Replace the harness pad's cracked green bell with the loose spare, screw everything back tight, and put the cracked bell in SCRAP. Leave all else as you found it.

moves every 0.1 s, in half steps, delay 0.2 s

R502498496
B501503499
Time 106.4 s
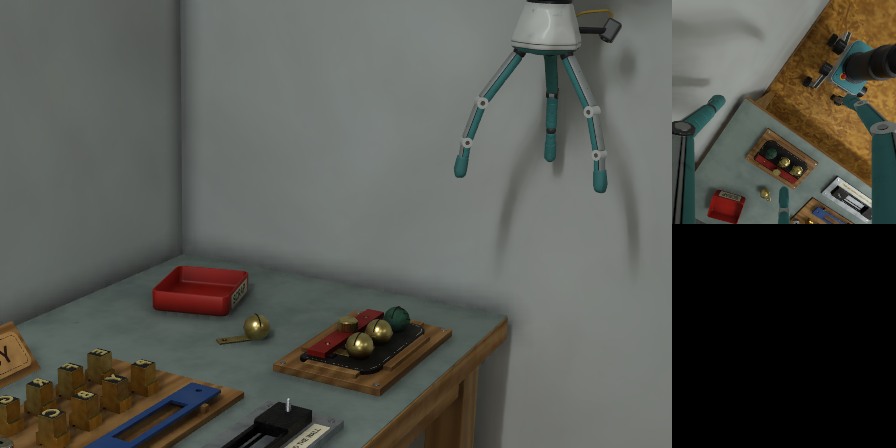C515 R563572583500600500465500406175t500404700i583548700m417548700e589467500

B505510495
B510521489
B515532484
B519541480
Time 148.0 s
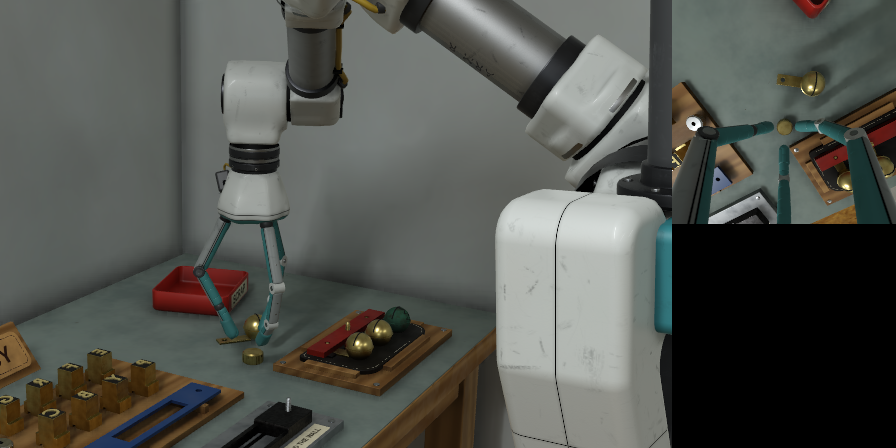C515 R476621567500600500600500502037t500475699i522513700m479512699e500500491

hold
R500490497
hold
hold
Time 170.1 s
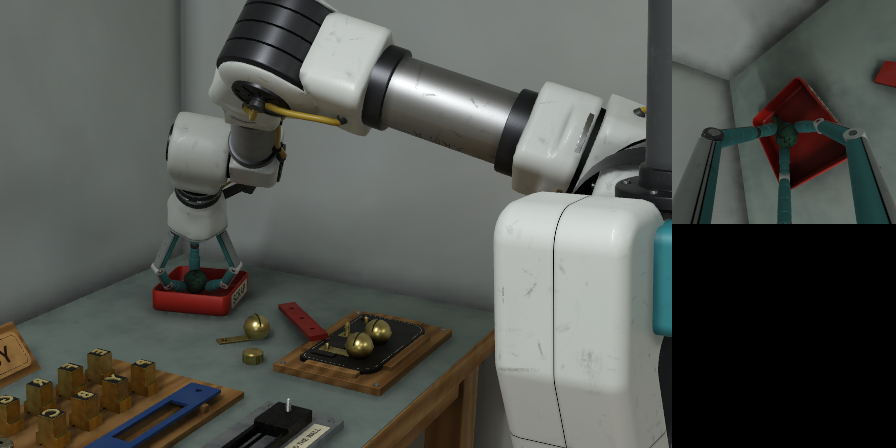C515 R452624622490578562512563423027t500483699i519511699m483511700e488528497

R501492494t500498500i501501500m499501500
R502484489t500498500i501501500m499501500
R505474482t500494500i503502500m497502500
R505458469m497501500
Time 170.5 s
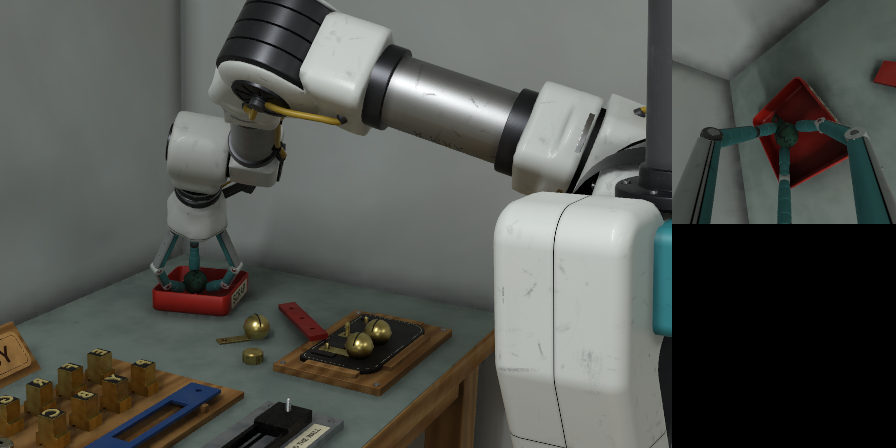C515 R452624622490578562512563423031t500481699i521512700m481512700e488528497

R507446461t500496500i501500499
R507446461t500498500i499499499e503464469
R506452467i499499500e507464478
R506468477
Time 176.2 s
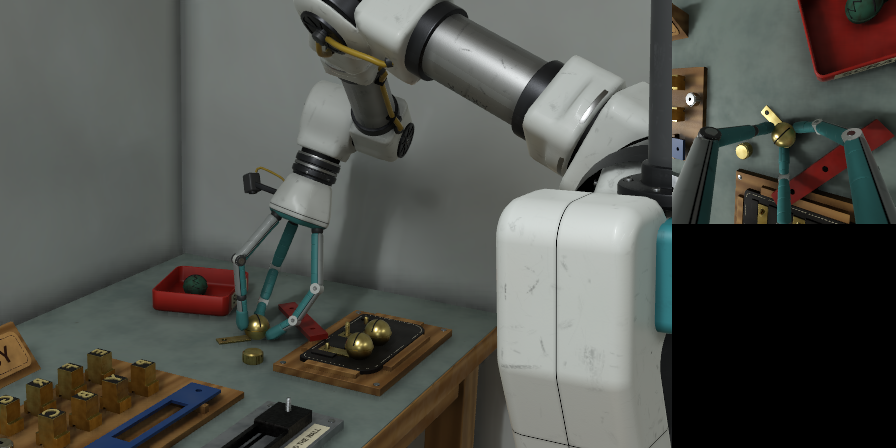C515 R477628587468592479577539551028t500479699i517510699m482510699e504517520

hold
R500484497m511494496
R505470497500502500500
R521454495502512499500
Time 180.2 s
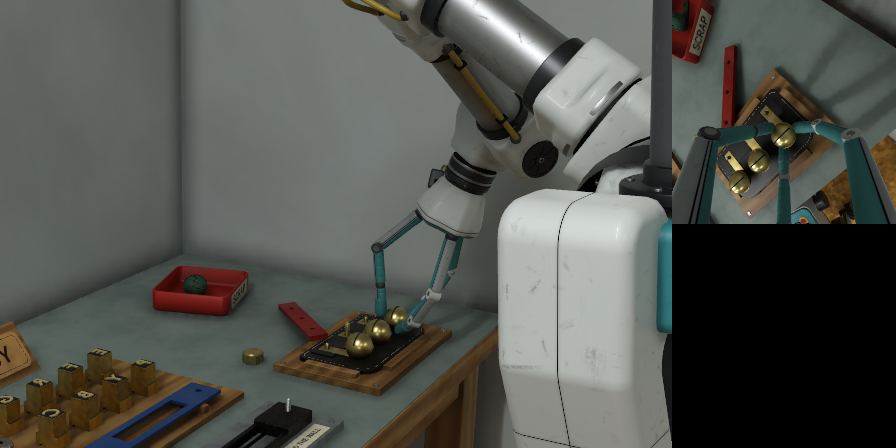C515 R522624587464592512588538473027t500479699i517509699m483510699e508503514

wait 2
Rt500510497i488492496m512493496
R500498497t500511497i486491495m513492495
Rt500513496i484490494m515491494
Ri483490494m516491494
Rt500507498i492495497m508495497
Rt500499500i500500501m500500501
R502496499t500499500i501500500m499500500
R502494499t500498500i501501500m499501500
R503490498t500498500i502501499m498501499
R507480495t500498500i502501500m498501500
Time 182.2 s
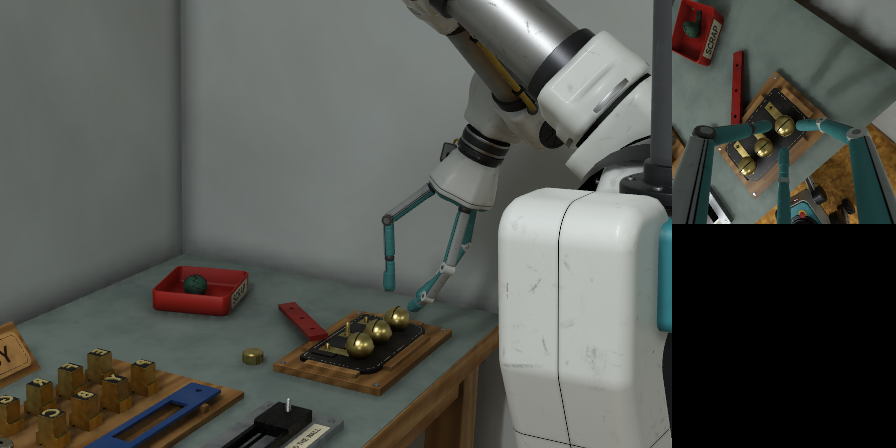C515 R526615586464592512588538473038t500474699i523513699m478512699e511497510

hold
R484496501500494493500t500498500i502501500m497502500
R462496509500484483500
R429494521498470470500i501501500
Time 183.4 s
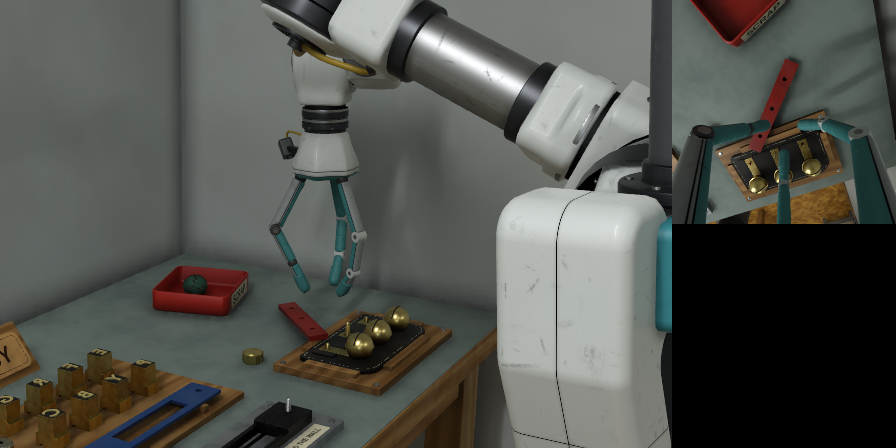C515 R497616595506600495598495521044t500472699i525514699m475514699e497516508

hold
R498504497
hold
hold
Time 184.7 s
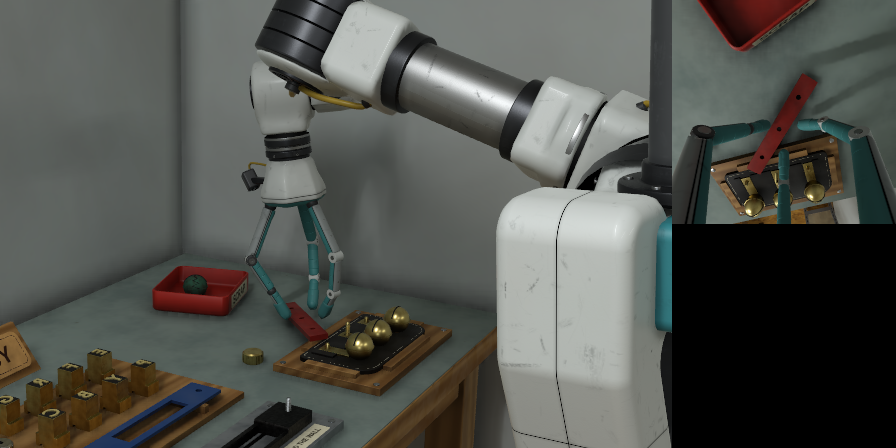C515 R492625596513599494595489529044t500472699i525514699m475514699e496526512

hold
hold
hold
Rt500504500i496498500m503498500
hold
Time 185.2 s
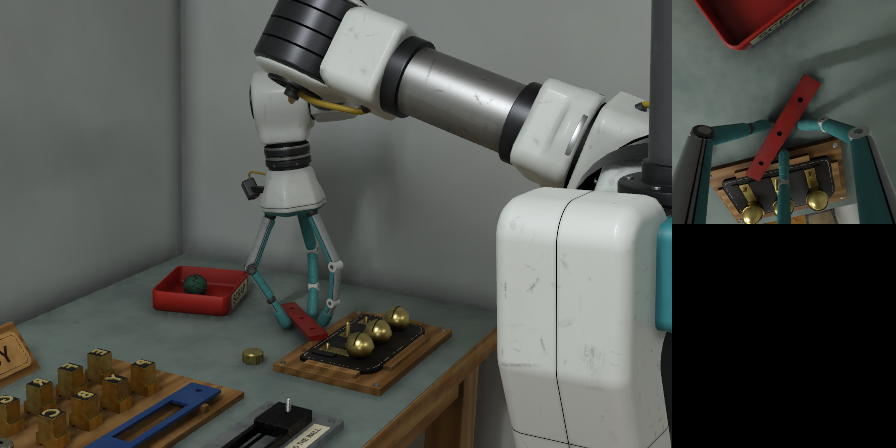C515 R492628596513599494595489529044t500472699i525514699m475514699e495527513

Rt500504500i496498500
Rt500504500i496498500m503498500
hold
Rt500499500m503498500
Rt500502500i497497499m502499500
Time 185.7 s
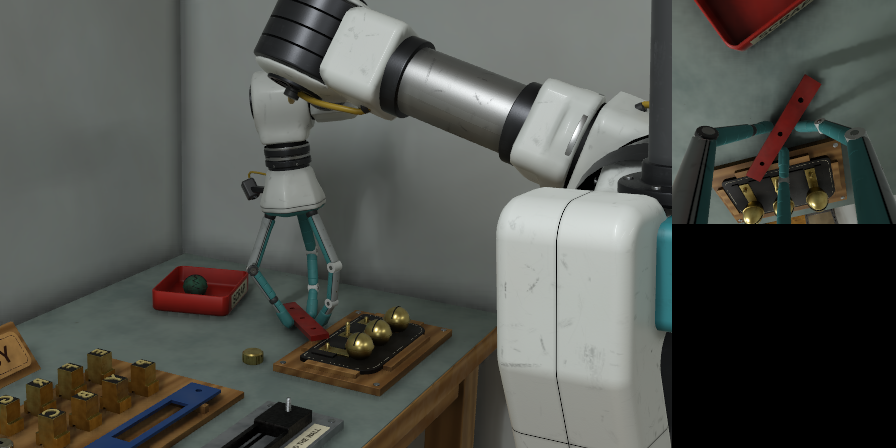C515 R492628596513599494595489529034t500477699i520512700m479512699e495527513

Rt500507498i493495497m506496498
Ri492495497m507496498
Rt500508498i492494498m507495498
Ri494494499m505496499
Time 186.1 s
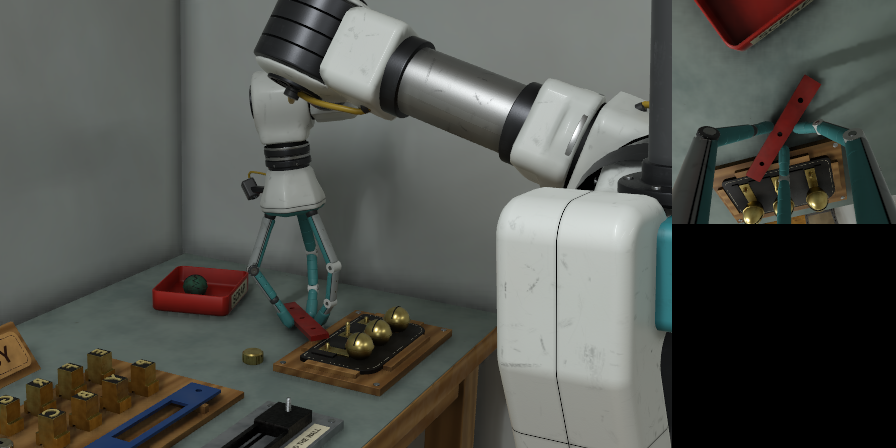C515 R492628596513599494595489529029t500478699i517511699m482511699e495527513

Ri496494499m503496499
hold
hold
R500486497
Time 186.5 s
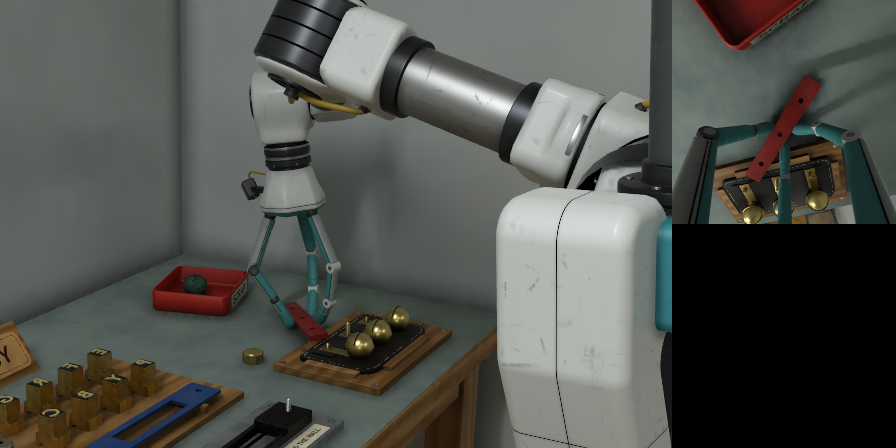C515 R492628596513599494595489529027t500478699i515511699m484511698e495527513

R502474496500502500500i497493498m502495499
R508458490501510502500
R517448479505522504500
R531448461509544506500
R549452444513566508500
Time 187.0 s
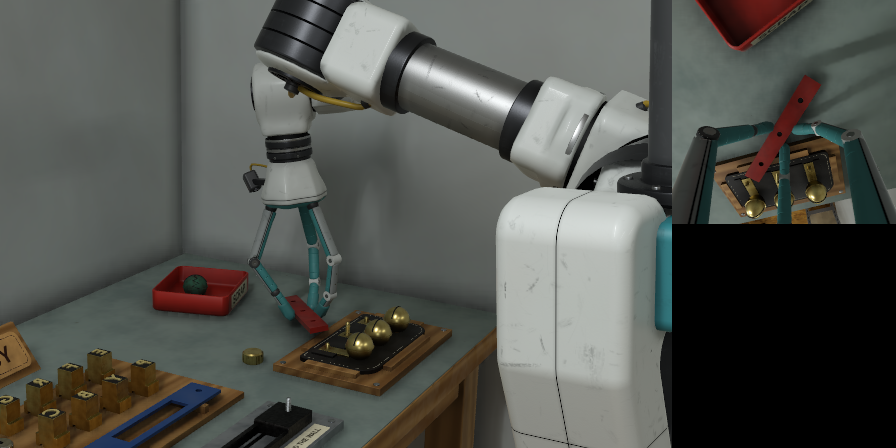C515 R493624596513599494596489527027t500478699i515510699m484510698e495526512

R561462430514584510500
R565472425514592512500e493450431
R561488430511586512500e509440450
R552504439507574510500e521436471
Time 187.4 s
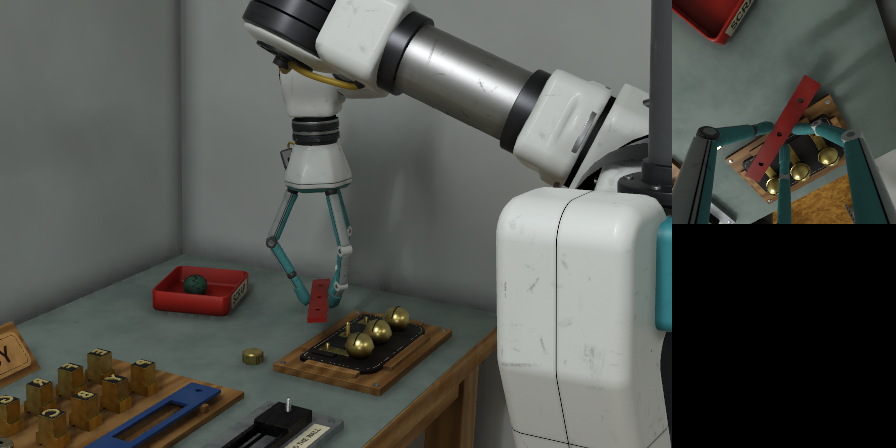C515 R499618588506600497599493492027t500478699i515510699m484510698e493519502

R536518458505550507500i498493498m501495499e519458492
R520526476e510484503
R508522487e502502510
hold
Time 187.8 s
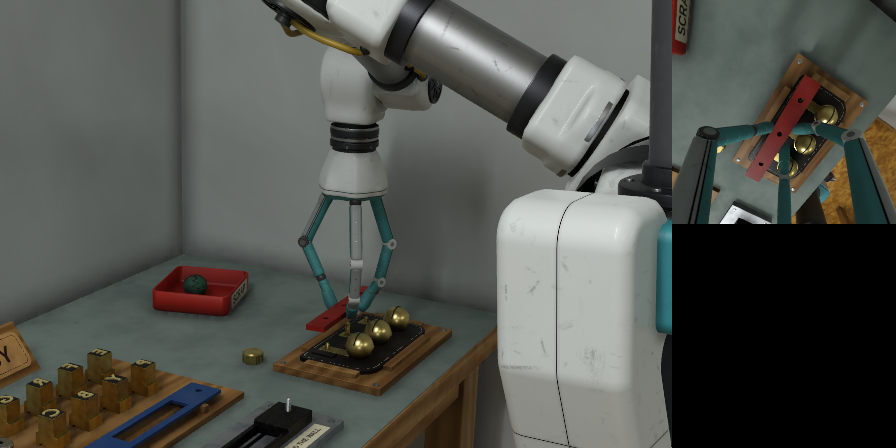C515 R506618580500600500590500456027t500477699i515510699m483510698e495509495

hold
R500498497
hold
hold
hold
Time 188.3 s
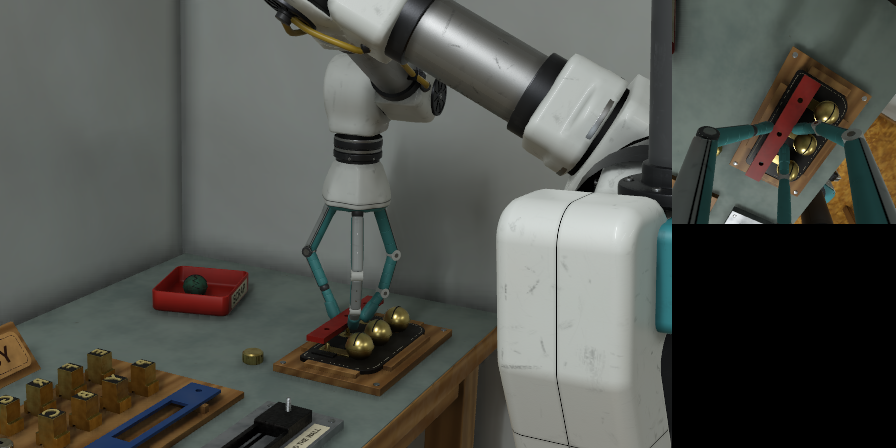C515 R507621579500600500588500453027t500477699i515510698m483510698e495509495

R502502499
R503508498
R503514498
R503516498
R500516497
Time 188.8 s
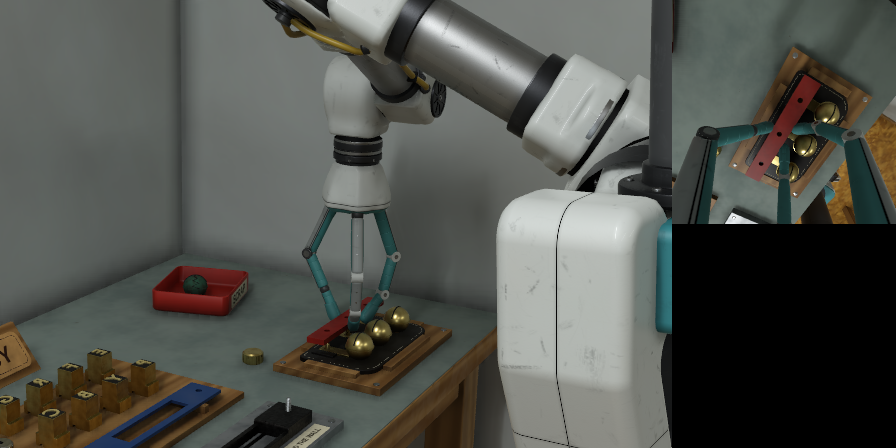C515 R507622579500600500589500453027t500477699i515510698m483510698e495509495

R500516497
hold
hold
hold
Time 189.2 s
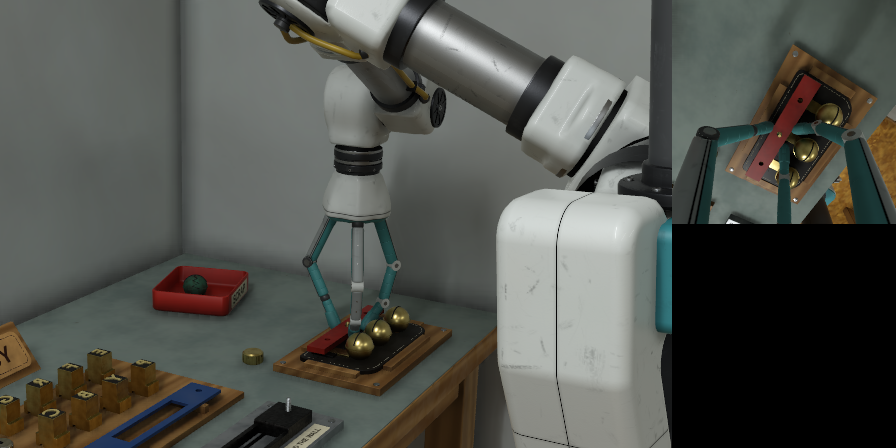C515 R507625580500600500589500453027t500477699i515510698m483510698e495511496

Rt500506498i499495499m500496499
R500498497t500502500i500498500m500499500
R500496497t500499500i501500500m499500500
R500494497t500499500i501501500m499501500
R500486497t500499500i502501500m498501500
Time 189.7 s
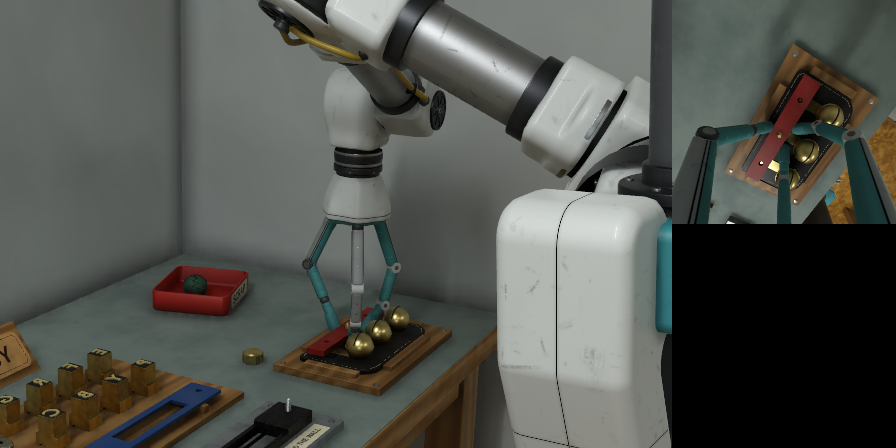C515 R507625580500600500589500453028t500476700i515510698m483510698e495511497

R500476497t500498500i503501500m497501500
R500460497t500495499i507503500m494503500
R500450497t500496500i507503501m494503501
R500450497
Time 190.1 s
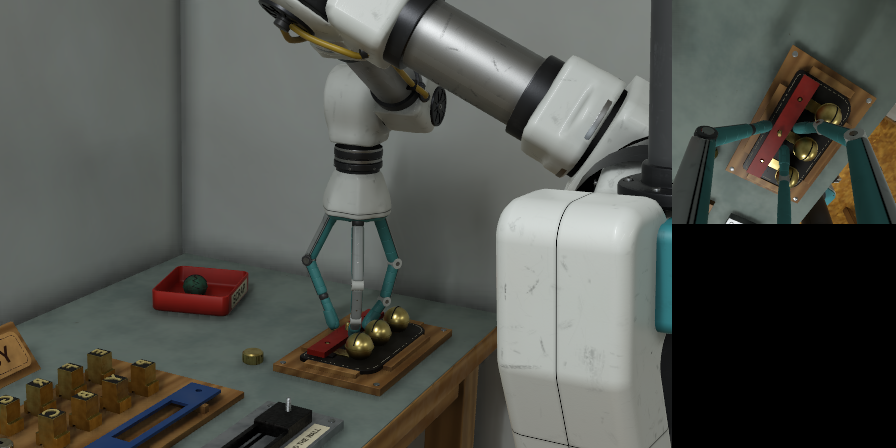C515 R507623580500600500589500453034t500474700i518511698m481511698e495510496

R500458497i503501501
R500472497
Rm499501500
hold
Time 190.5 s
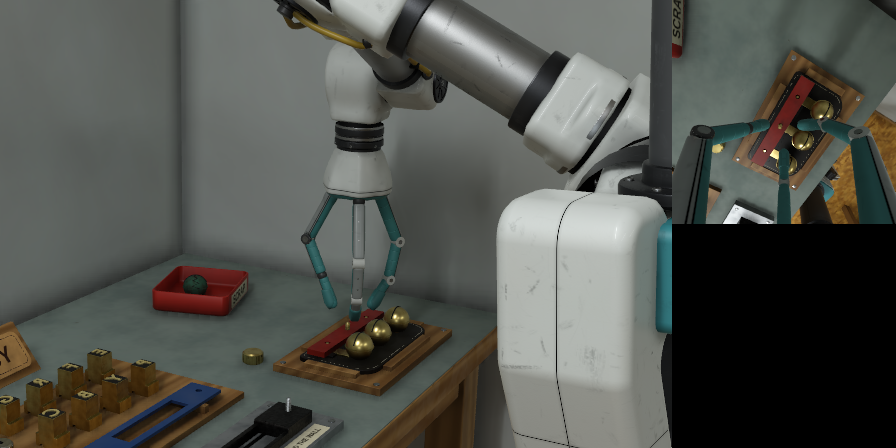C515 R507617579500600500589500454044t500470700i525514699m476514699e496507494

hold
hold
R493496493500486500500t500503500i497499500m502499500
R482498488500470500500t500503499i497498499m503498499
R466498482500444500500t500507498i491495498m508495498
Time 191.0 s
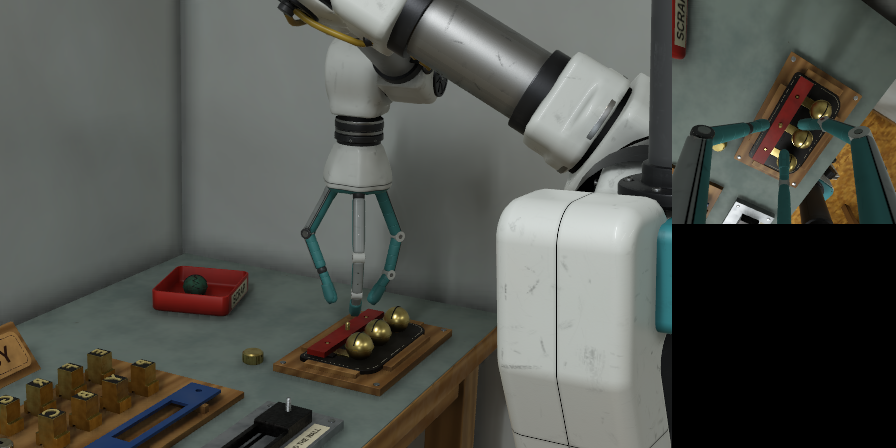C515 R507615580500600500589500453045t500470700i525514700m475515699e496507494

R452500477500422500500t500500501i500499500m499500500
R439502472500400500500t500503500i496498500m503498500e507484493
R428502467500384500500t500499501i503502501m498501501
R421502465500374500500m500500501
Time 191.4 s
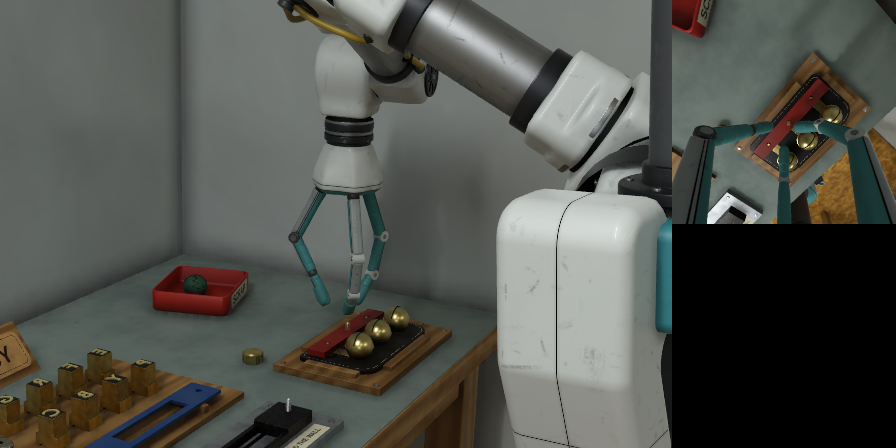C515 R503616578500600500597500476033t500476699i519511698m480512698e496506492

R419502464500368500500
R419504464498366501500
R423506466498370501500e528468519
R428512467498380501500e531470530
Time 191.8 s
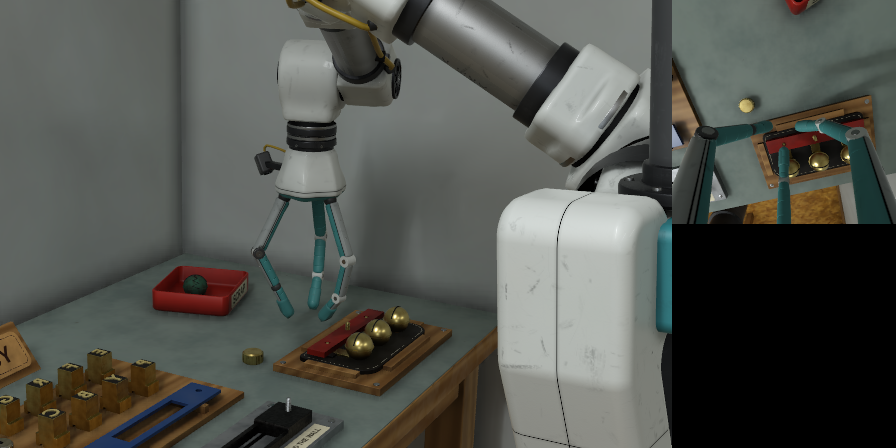C515 R492616573500600500592500539037t500475699i521512699m478513699e497503489

R437516473500394503500
R455526478501424502500
R472532485501456502500
R489526491500480500500
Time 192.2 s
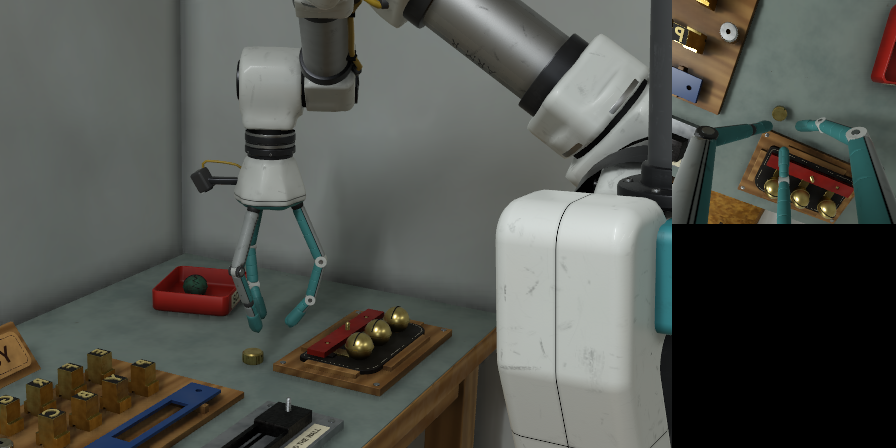C515 R480619568501600500548500588037t500475700i522513699m478513699e501498491

hold
hold
hold
hold
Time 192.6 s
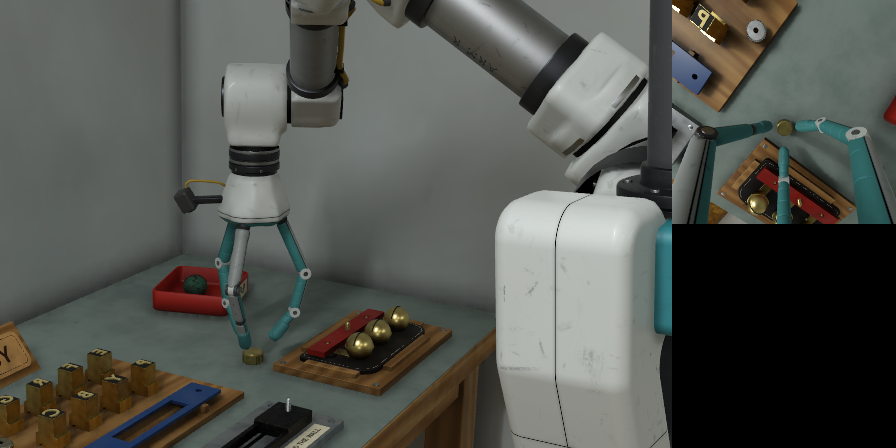C515 R477623567500600500530500595037t500475700i522513699m478513699e501499493

R500510497501500502500
R499524498
R499532498
R499532498
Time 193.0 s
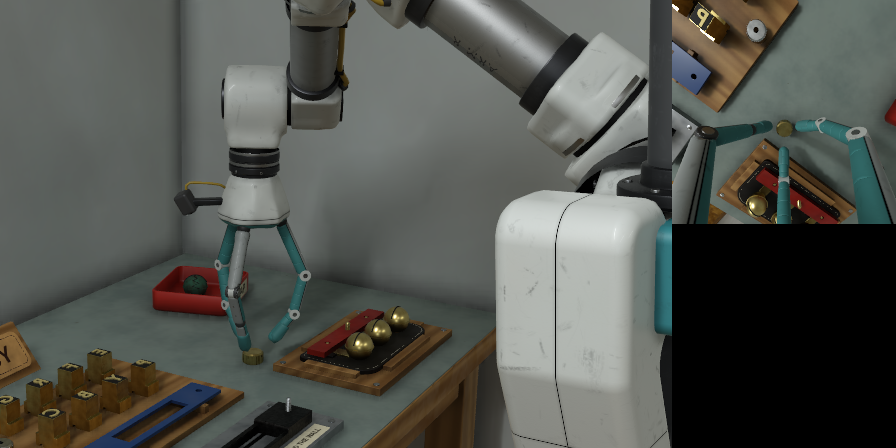C515 R477624567500600500530500595037t500475700i522513699m478513699e501499494

R500522497
hold
hold
hold
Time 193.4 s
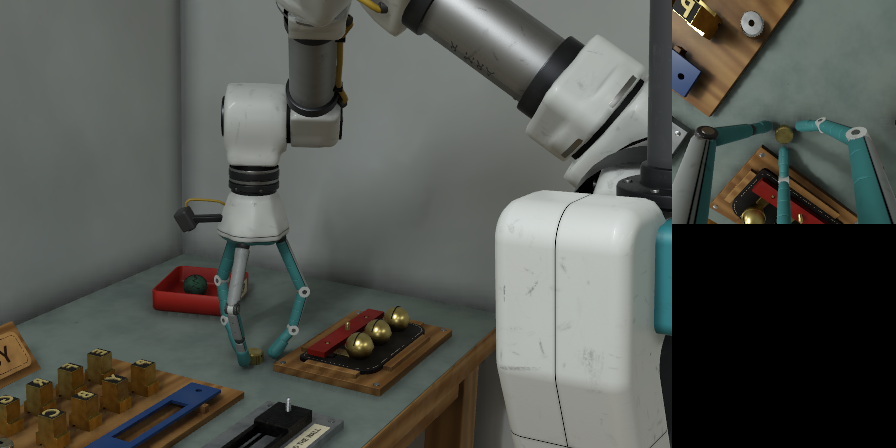C515 R476629567500600500530500595037t500475700i522513699m478513699e501501496

hold
Rt500505500i496498500m504498500
hold
Rt500505500i496498500m504498500
Rt500505500i496498500m504497500
Rt500505500i496498500m504497500
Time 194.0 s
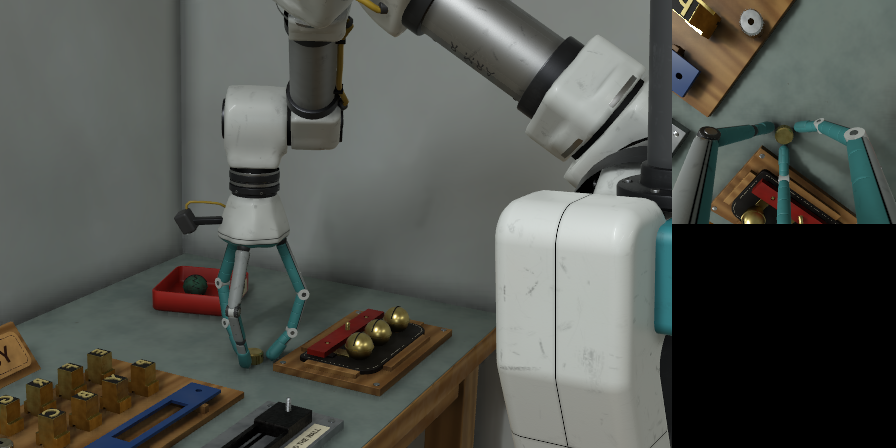C515 R476629567500600500530500595030t500479700i519511699m481511699e501501496

Rt500505500i496498500m504498500
Rt500501500i496497500m501500500
Rt500504498i496497498m505497498
Rt500509497i490493496m512492496
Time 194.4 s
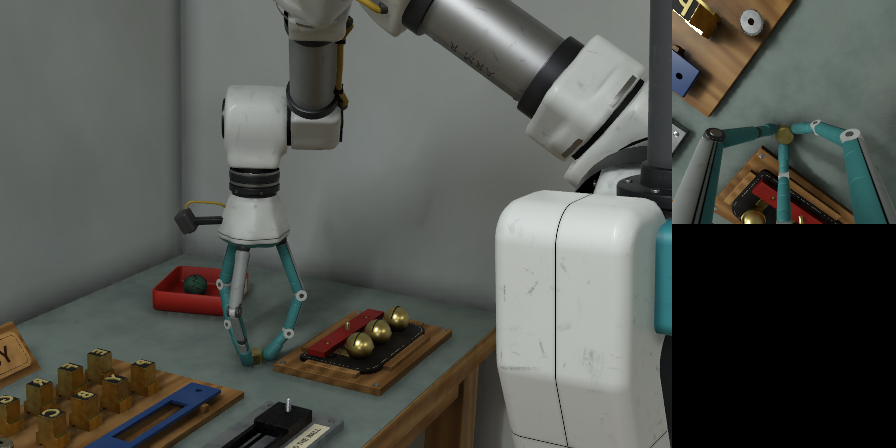C515 R476629567500600500530500595022t500484700i515509699m485509700e501501496

Rt500514495i484491493m518489493
Ri483491494
hold
Rm517489493
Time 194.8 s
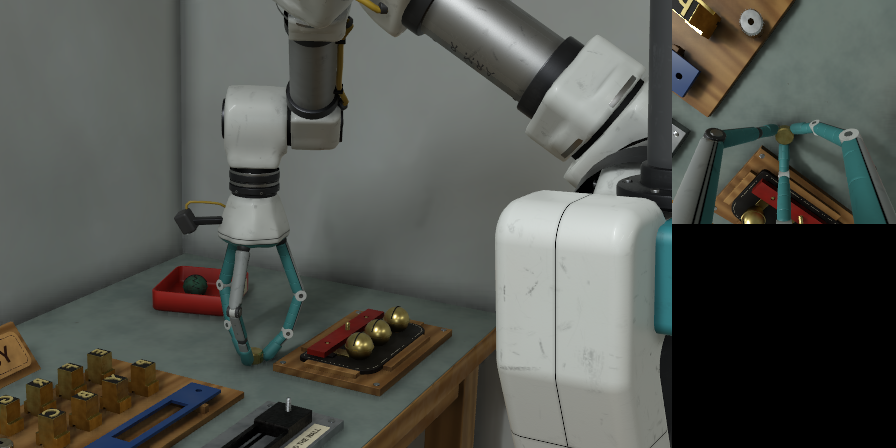C515 R476629567500600500530500595019t500485699i514508699m486508699e501501496

Ri484492494
hold
hold
R500484497
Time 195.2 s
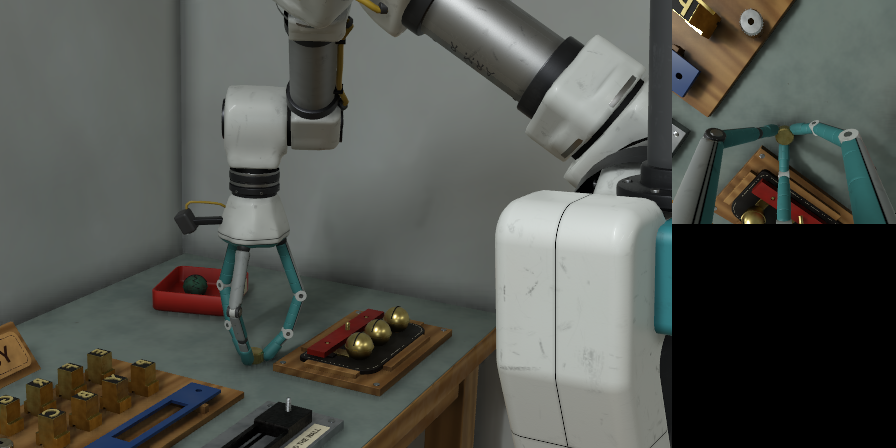C515 R476629567500600500530500595018t500486699i514508699m486508699e501501496

R504468499
R515452504500506500500
R535442512500512500500
R566442525500522500500
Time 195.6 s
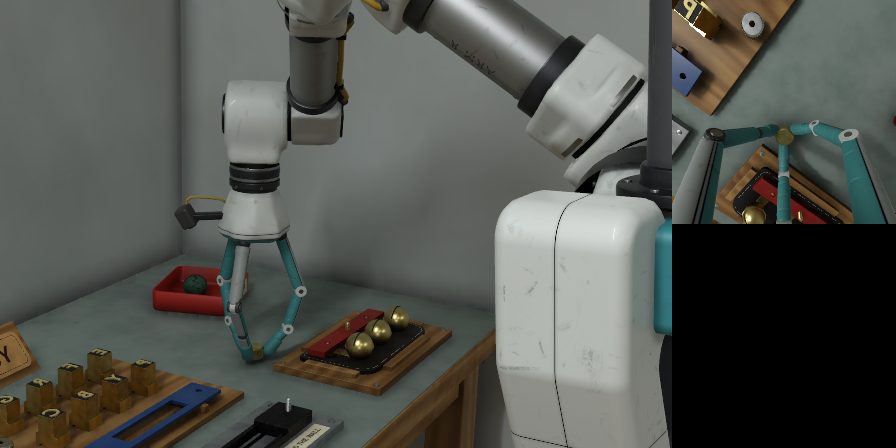C515 R477627567500600500530500595018t500486699i514508699m486508699e501500495

R594446537500530500500
R615456546500538500500
R620468550500540500500i483493494
R609484544499536498500e524494542
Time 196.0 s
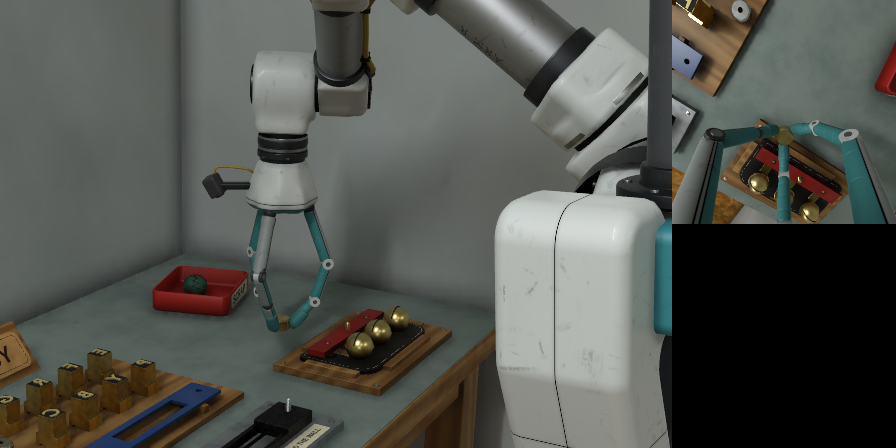C515 R487619572499600500541500591018t500486699i514508699m486508699e505495495

R590500535499530498500e516504540
R559514522
R531522510502510499500
R514518502
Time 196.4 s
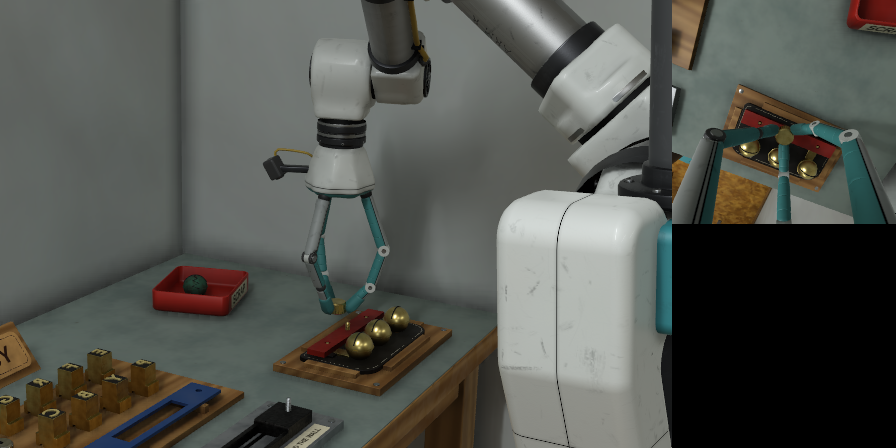C515 R503617579499600499558501582018t500486699i513509699m485508699e510492501

R503510498502502499500
hold
hold
R500498497
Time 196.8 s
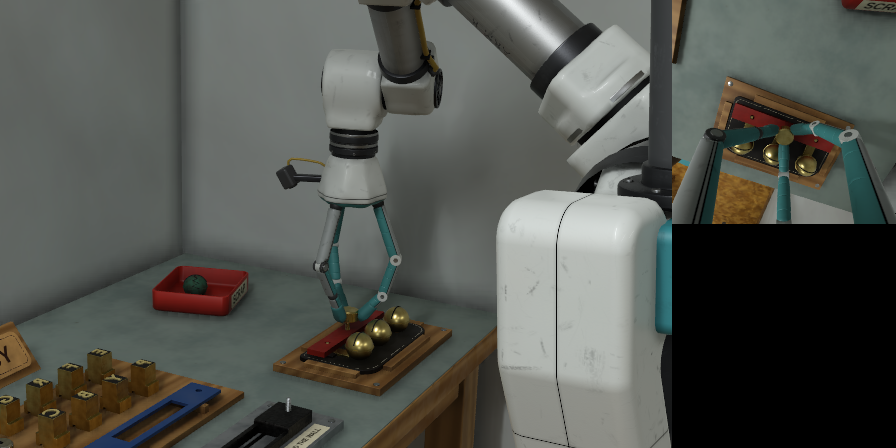C515 R506620580500600500560500580018t500486699i513509699m485508699e510493503

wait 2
R499502498
R499506498
R499510498
R499510498
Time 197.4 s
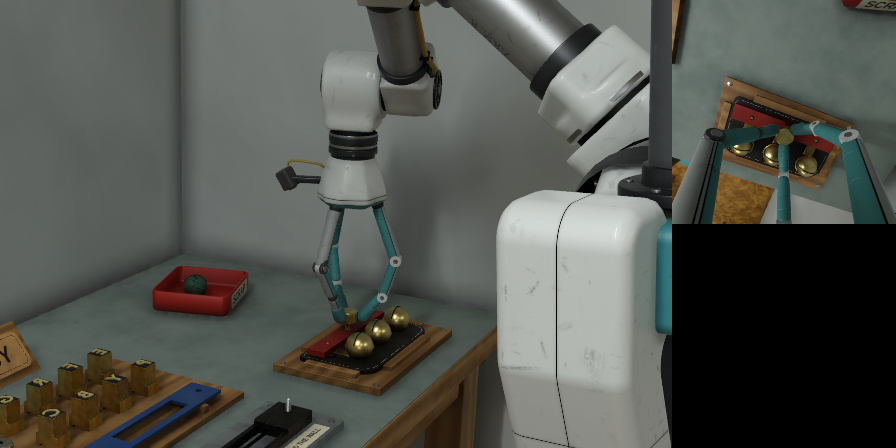C515 R506620580500600500560500580018t500486699i513509699m485508699e510494503

R500506497501500502500
hold
hold
hold
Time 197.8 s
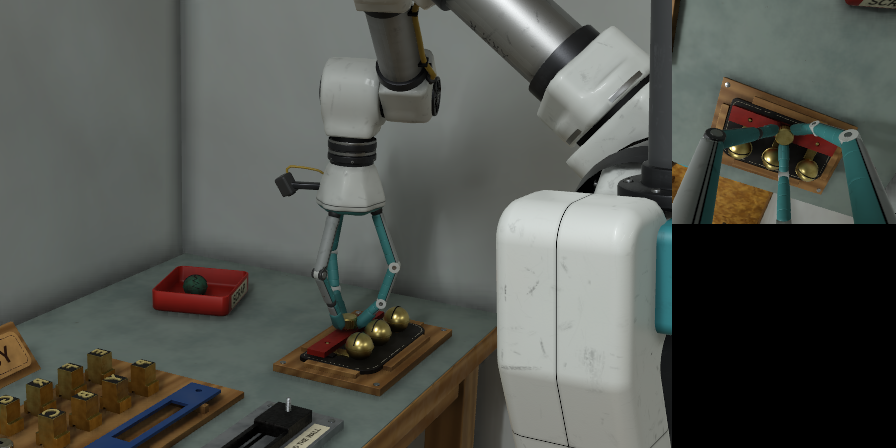C515 R505622580500600500560500580018t500486699i513508699m485508699e509495504

R500500497500512500500
R500498497500526500500
R502500499500552500500
R500500500500578500500
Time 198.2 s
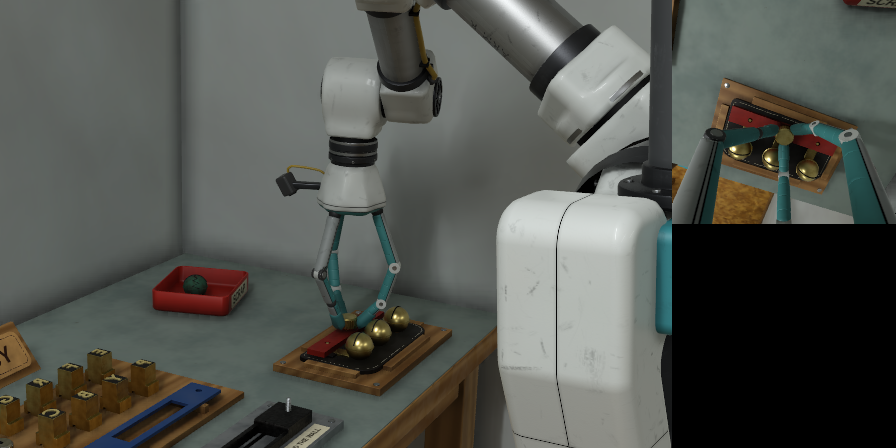C515 R505622580500600500562500578018t500486699i513508699m486508699e510494504

R500500500500610500500
R500500500500636500500
R502500499500652500500
R502498499502660499500t500511497
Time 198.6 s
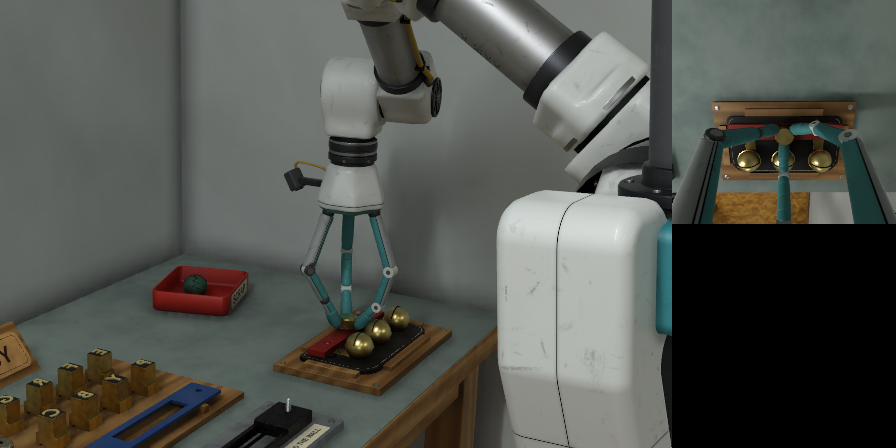C515 R505622580500600500589500545018t500486699i513508699m486508699e506498502

R502500499502662499500
R502500499502664499500
R502500499500664500500
R502498499500664500500e482532498
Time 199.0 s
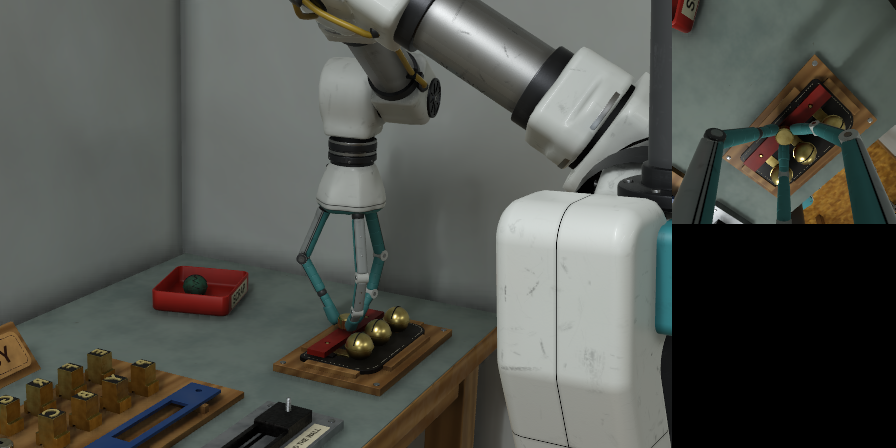C515 R506622580500600500593500463018t500485699i513508699m486508699e498506498

R502500499500664500500e491520504
R503500498500664500500e495512503
R503500498500664500500e499506506
R502500496502664499500e495512503
